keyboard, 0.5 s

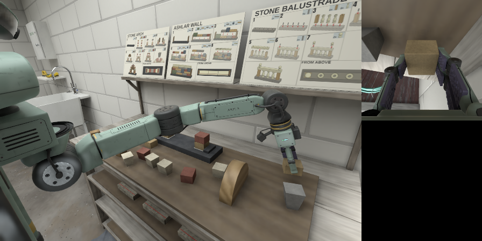R 375 405 535, 32 94 -12, 37 -1 93, 49. Base. Camera 498, -2 37 93, 100 7 0

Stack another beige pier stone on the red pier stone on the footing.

> a88 r41 w68 e6 x6
